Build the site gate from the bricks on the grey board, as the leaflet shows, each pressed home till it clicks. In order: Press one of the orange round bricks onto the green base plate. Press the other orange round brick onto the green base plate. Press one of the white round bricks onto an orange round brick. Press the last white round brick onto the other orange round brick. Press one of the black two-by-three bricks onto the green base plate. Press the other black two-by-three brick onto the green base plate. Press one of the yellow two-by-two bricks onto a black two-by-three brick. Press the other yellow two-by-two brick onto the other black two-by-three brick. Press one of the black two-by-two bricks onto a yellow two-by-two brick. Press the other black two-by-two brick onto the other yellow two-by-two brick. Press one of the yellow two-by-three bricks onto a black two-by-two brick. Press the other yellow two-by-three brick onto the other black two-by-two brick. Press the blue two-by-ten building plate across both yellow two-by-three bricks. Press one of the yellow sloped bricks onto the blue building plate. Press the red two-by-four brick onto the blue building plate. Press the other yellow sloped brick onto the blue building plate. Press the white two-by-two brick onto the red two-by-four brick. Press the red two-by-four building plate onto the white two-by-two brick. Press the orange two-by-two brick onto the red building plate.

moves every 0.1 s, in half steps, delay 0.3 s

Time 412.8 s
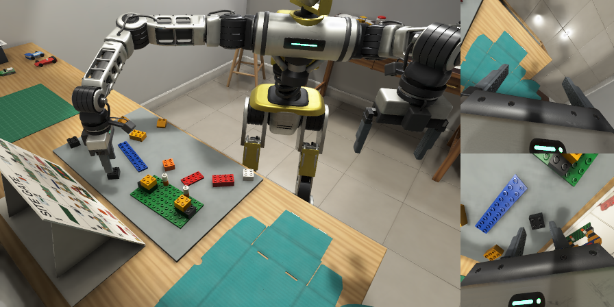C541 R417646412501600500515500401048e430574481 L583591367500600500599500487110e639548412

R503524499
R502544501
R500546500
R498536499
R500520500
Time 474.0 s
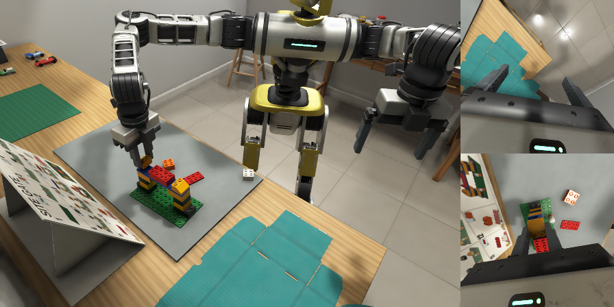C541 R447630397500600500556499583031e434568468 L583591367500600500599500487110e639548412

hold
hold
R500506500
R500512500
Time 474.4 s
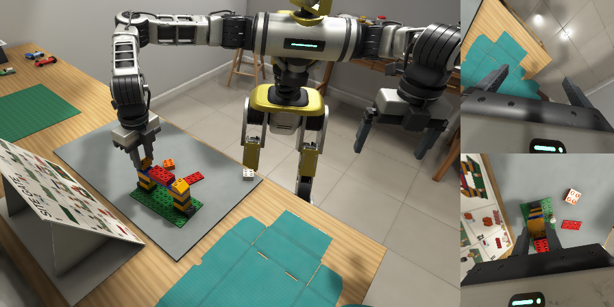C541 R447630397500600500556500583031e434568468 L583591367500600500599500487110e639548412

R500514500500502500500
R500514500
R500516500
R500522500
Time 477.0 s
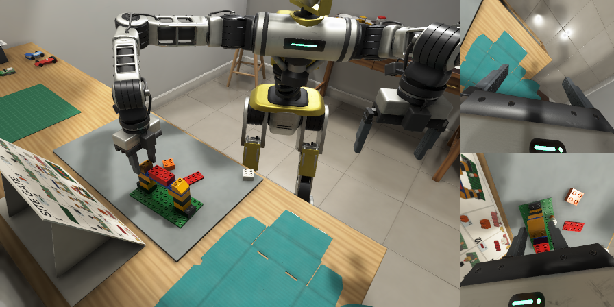C541 R447633397500600500557500582044e433569468 L583591367500600500599500487110e639548412

R543416511500456500504
R564440513500442500500
R578474517502434501500
R583504520502430501500
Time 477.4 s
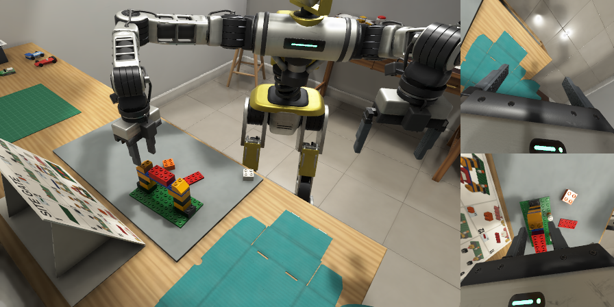C541 R450621398500600500544500590046e434566469 L583591367500600500599500487110e639548412

R583522520500430500500e508496482
R583534520501432498500e511496476
R584540518501432498500
R581546519501432498500
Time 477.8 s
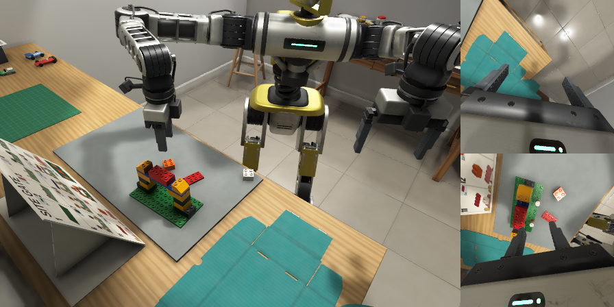C541 R467616402499600500496500600048e435564466 L583591367500600500599500487110e639548412

R581550519500432500500
R581550519500432500500
R581550519500432500500
R580550518499432497500
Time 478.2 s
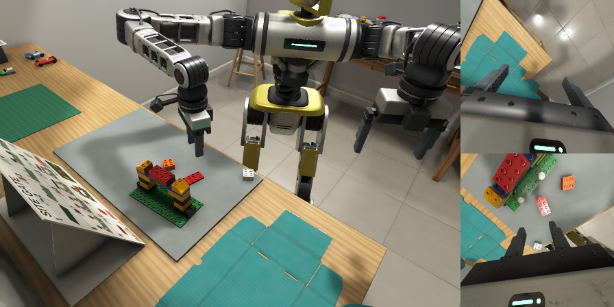C541 R487627406500600500442500581048e438566458 L583591367500600500599500487110e639548412

R581550519501432498500e534510448
R581548519500432500500e543510443
R576546516500436500500e550516443
R560536514501450498500
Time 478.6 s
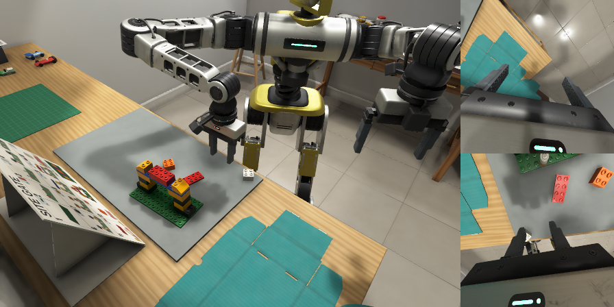C541 R503637409500600500412500548048e445569447 L583591367500600500599500487110e639548412

R540524509499466497500
R518512504498484499500
hold
R500500500500500500500
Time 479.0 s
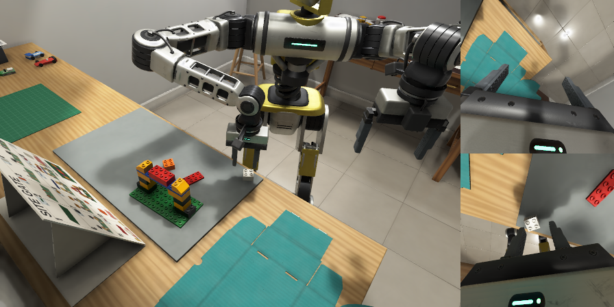C541 R518645413500600500400500507048e453572437 L583591367500600500599500487110e639548412

hold
R500504500
R499524502
R499542502
R498544499
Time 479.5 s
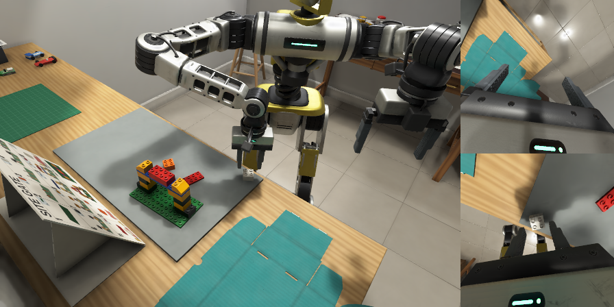C541 R519646413500600500400500502048e454572437 L583591367500600500599500487110e639548412

R498534499
R500520500
hold
hold
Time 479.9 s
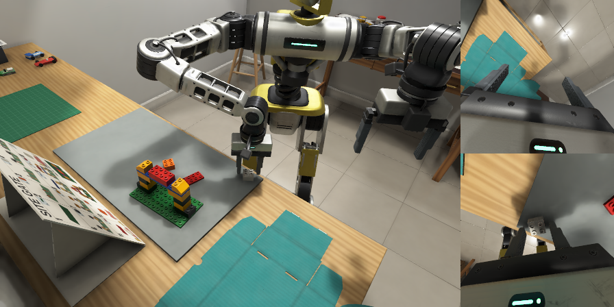C541 R519654413500600500400500502048e454577436 L583591367500600500599500487110e639548412

hold
R500498500500500500460
R500500500500500500460
R500500500500500500469
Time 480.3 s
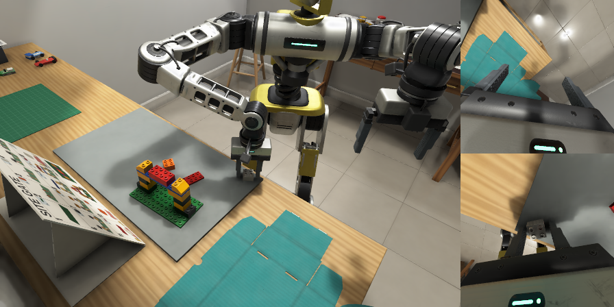C541 R519656413500600500400500502048e454577436 L583591367500600500599500487110e639548412

hold
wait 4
R495474498500496500500
R484446493500490500500
R453436479500476500500
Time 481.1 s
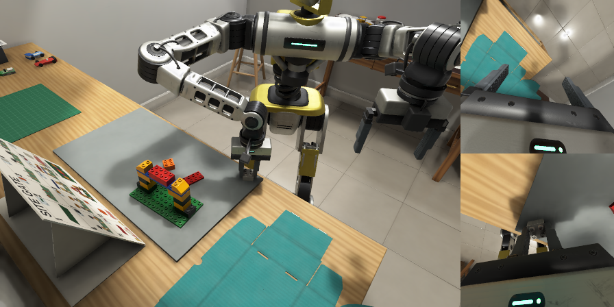C541 R519656413500600500400500502031e454577436 L583591367500600500599500487110e639548412

R421438467502462501500
R402444458500454500500
R399448457500452500500e457478557
R397450456500450500500e466482551
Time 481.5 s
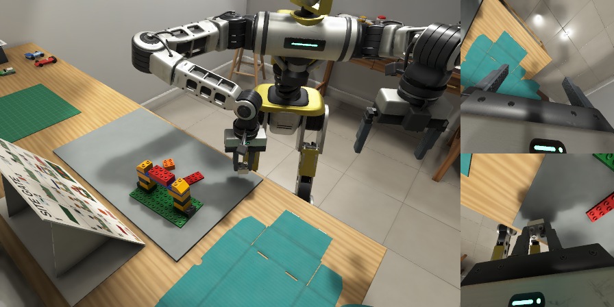C541 R506642408500600500402500481031e448571443 L583591367500600500599500487110e639548412

R398450454500448500500e475484541
R398450454499450502500
R399452457499450502500
R399458457502450501500
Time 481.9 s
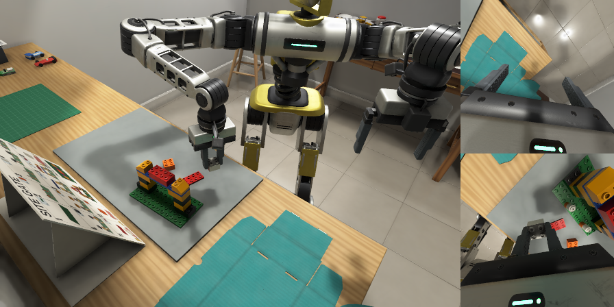C541 R487632400501600500413501451031e440567454 L583591367500600500599500487110e639548412

R402466458499452502500
R430492471499464502500
R463516485499480502500
R487518494499490502500
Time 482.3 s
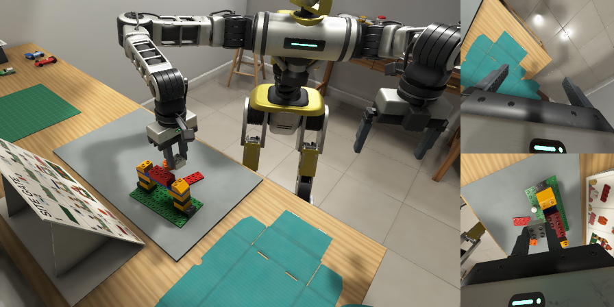C541 R465623391501600500436501423031e438566458 L583591367500600500599500487110e639548412

R497508497
R500502500500500500500
hold
hold
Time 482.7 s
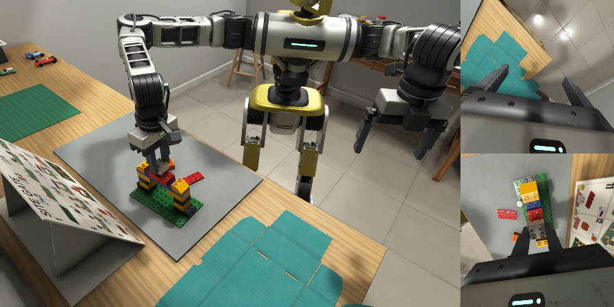C541 R460625389500600500443500418031e438567458 L583591367500600500599500487110e639548412

R502506501
R502512501
R500514500
R500514500
R500518500
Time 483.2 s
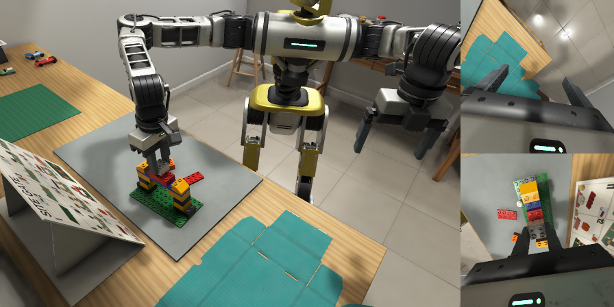C541 R460627389500600500443500418031e438567457 L583591367500600500599500487110e639548412

R500522500
R500526500
R500526500
R500528500
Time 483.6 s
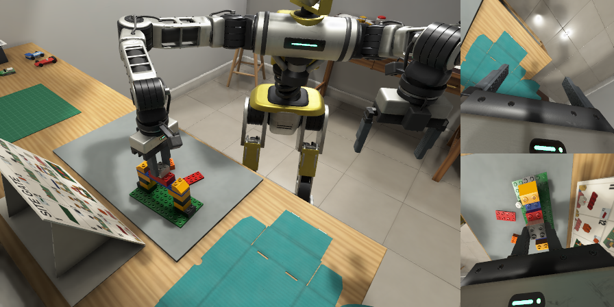C541 R460629389500600499443499418031e438568457 L583591368500600500599500487110e639548412

R500526500
R500516500
R500506500
R500504500
hold
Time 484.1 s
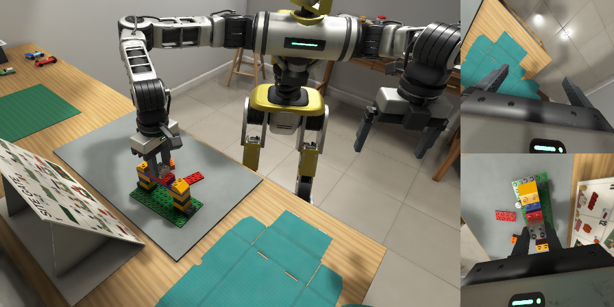C541 R460629389500600499443499418031e438568457 L583591368500600500599500487110e639548412

hold
hold
R500504500500498500513
hold
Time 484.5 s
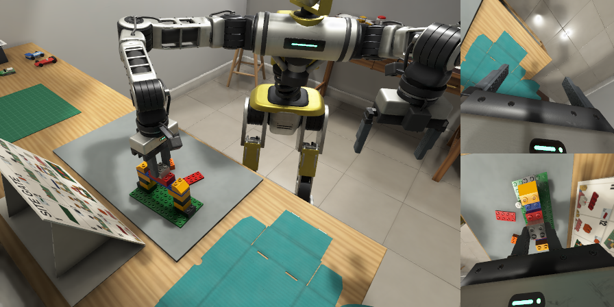C541 R460629389500600500443500418031e438568457 L583591368500600500599500487110e639548412

hold
hold
hold
hold
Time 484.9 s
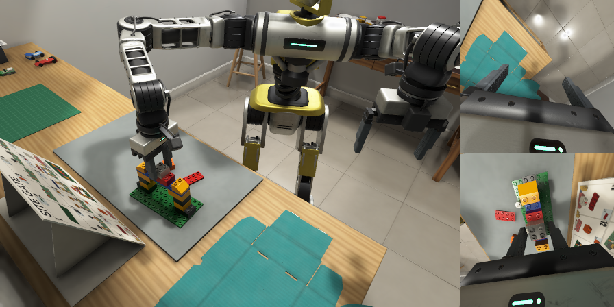C541 R460629389500600500444500417044e438569457 L583591367500600500599500487110e639548412

R502472501500496500500
R503440503500490500500e501476503
R511418514500472500500e500466511
R521416527500452500504
R530446540500438500500
R538488548502432501500
